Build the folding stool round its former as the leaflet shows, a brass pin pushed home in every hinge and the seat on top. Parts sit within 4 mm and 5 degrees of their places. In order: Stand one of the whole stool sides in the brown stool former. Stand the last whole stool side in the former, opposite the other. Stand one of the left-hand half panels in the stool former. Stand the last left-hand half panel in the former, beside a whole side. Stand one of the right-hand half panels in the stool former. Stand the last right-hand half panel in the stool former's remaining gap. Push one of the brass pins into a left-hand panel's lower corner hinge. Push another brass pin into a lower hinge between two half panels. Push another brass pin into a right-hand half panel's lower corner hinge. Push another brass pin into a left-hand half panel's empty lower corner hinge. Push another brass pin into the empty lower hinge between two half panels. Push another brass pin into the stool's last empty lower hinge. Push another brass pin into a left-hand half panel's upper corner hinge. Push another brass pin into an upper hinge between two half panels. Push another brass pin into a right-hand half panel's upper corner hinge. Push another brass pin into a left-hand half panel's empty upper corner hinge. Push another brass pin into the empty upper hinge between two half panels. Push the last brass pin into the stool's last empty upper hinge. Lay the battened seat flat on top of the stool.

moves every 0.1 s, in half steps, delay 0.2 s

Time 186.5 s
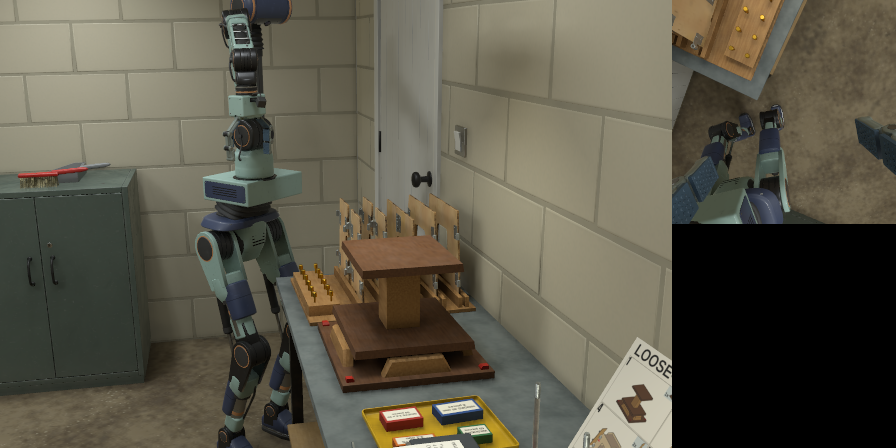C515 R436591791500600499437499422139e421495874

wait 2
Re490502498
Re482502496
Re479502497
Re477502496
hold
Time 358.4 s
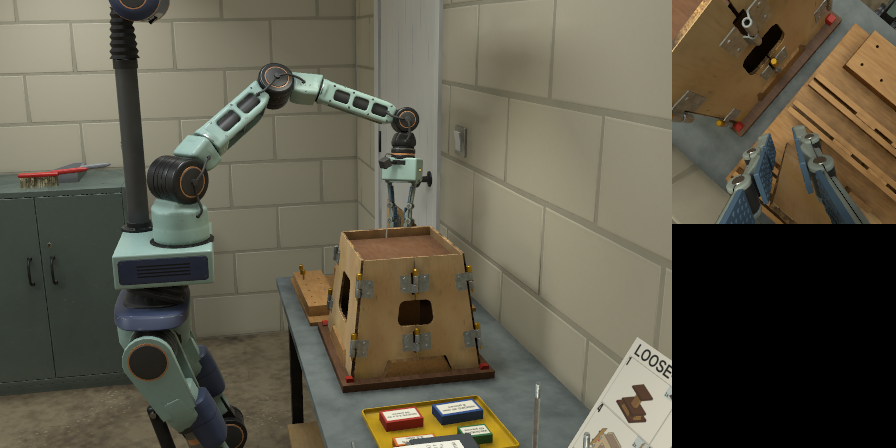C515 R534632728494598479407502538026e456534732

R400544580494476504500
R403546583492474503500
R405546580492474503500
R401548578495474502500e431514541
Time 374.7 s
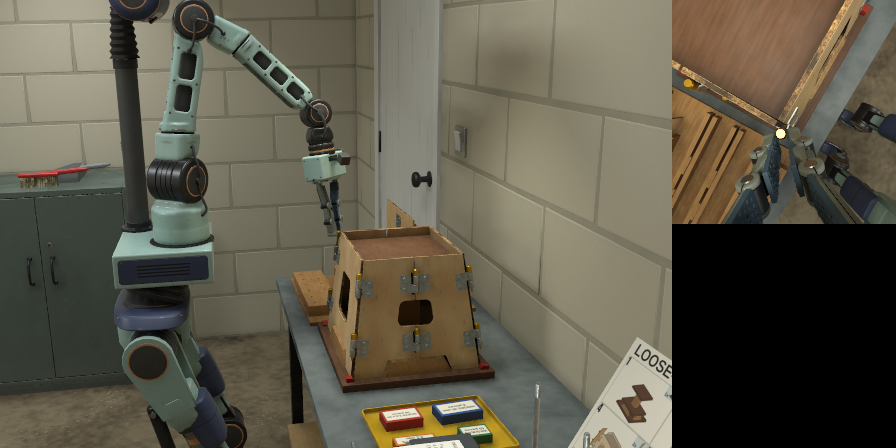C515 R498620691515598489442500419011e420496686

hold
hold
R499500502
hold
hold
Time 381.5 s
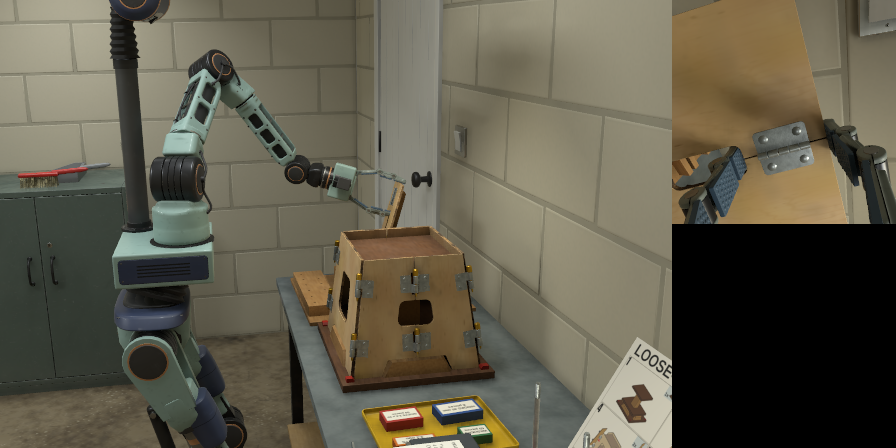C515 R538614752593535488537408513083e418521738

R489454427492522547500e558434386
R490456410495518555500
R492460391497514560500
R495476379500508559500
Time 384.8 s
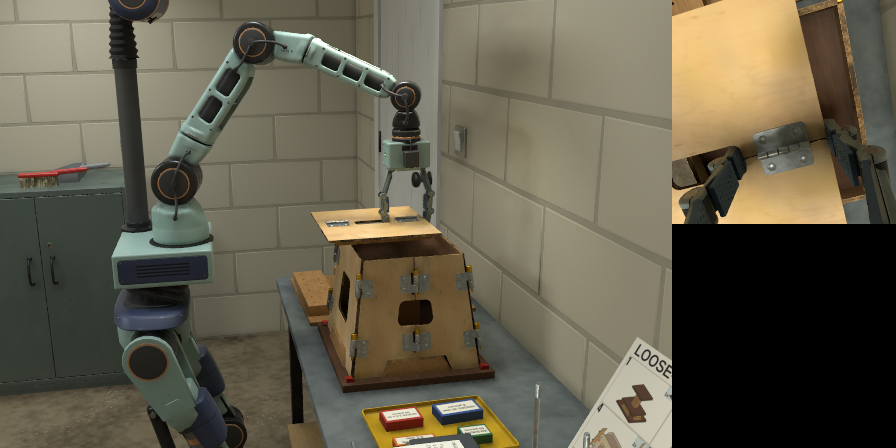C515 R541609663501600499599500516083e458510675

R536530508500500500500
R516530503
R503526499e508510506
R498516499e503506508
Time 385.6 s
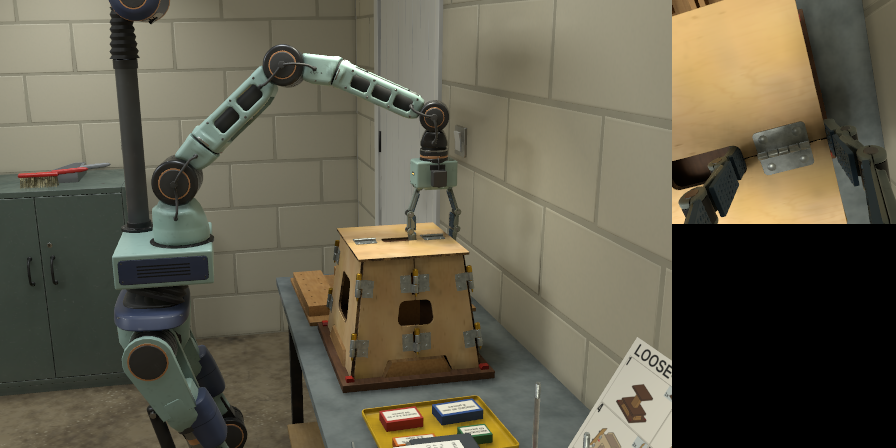C515 R554620665500600500599500516083e471521676

R500502500500500500500
hold
hold
hold
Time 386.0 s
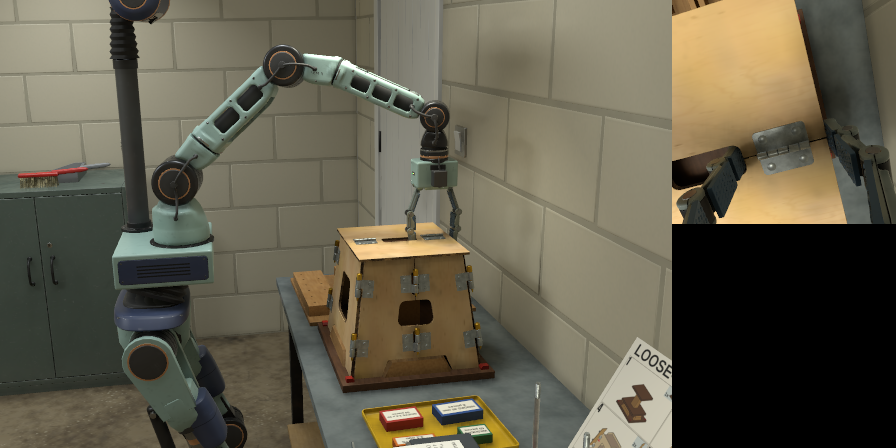C515 R554620665500600500599500516090e471521676

R500484500
R500458500
R495438487
R488432468
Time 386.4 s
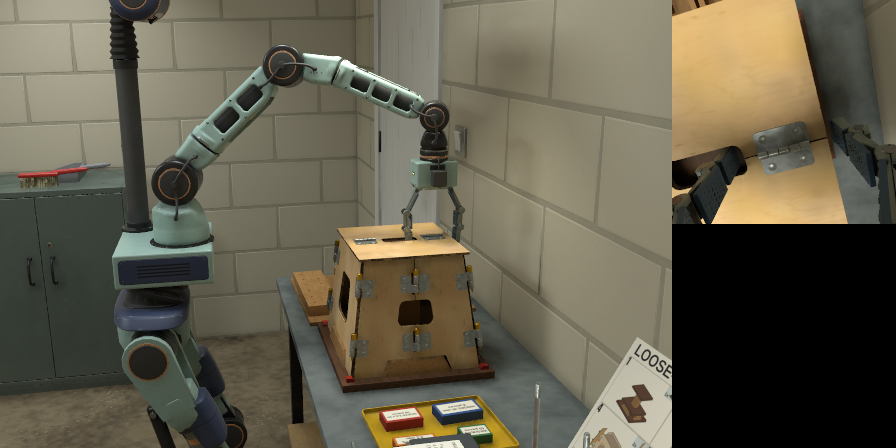C515 R554619665500600500599500516101e471521676

R480438447
R474448431
R472454421
R471456419
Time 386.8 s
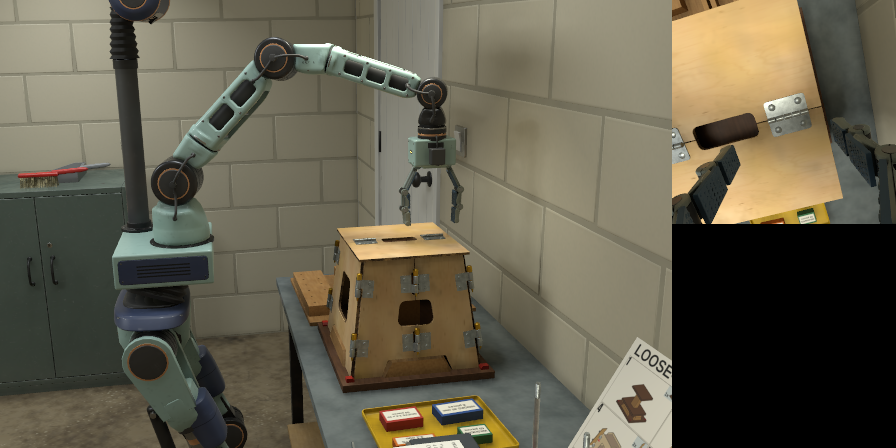C515 R551604656500600500599500516101e465516672

R473460429
R476466441
R485476460
R495490482
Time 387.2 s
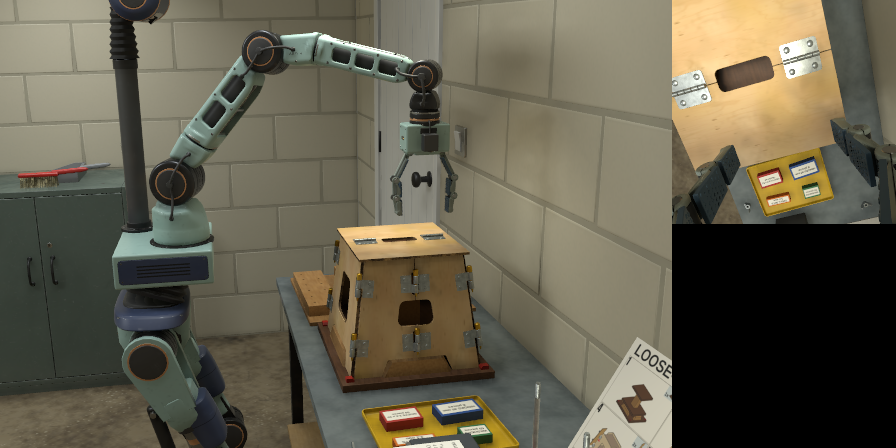C515 R546596642500600500599500516101e462513667

hold
hold
R500500500500500500500
R500500500
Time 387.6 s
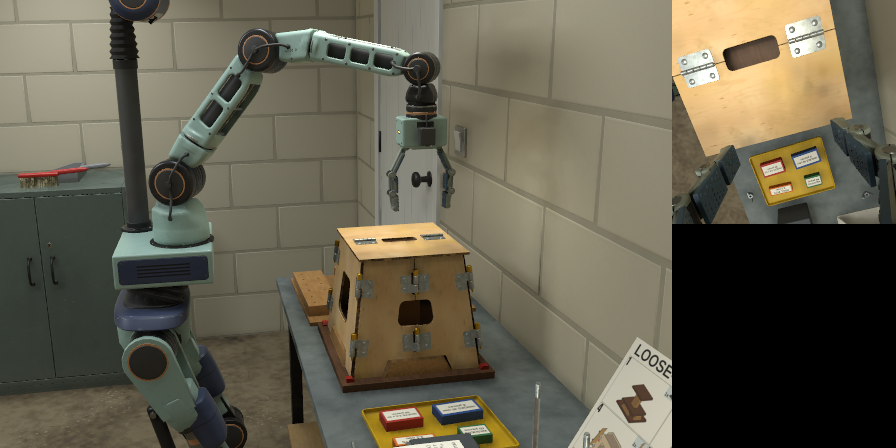C515 R544593636500600500599500516101e461513665

hold
hold
hold
hold
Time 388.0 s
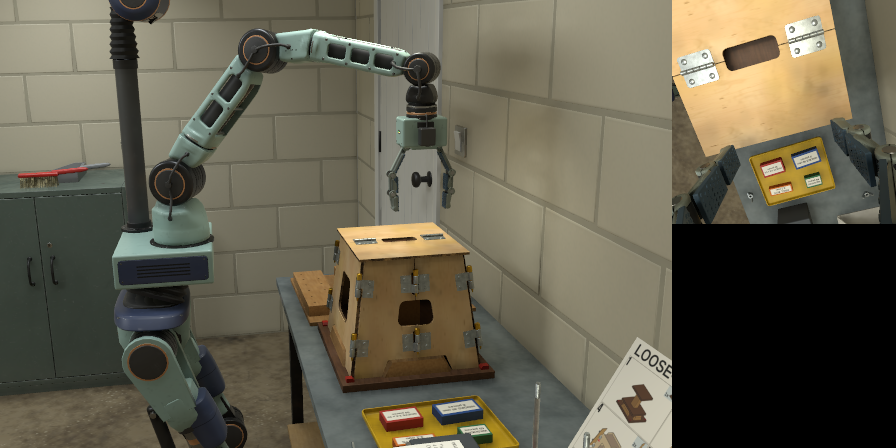C515 R544593636500600500599500516101e461513665

hold
hold
hold
hold
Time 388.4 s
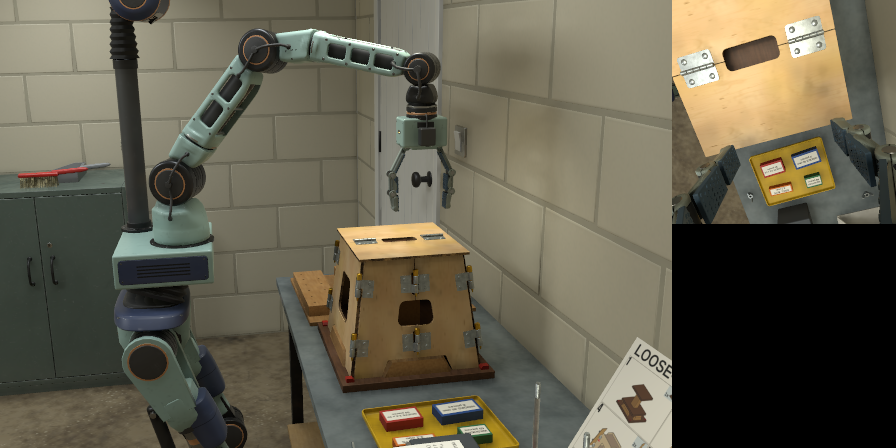C515 R544593636500600500599500516101e461513665

done
